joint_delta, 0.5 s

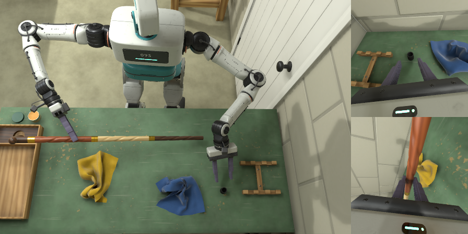R joints 111 93 -114 122 106 -21 -111, 519 -287 172, 75 54 -39, -31 -23 -92, 26. L joints 64 63 -66 102 -138 67 59, 624 398 64, 68 19 -71, 27 -96 0, 58. Torso joints 290. Base. Camera 878 144 1413, -37 1 -93, -7 100 3

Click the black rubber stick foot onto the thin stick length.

R500502499501511504493474 L495476497457490479489500
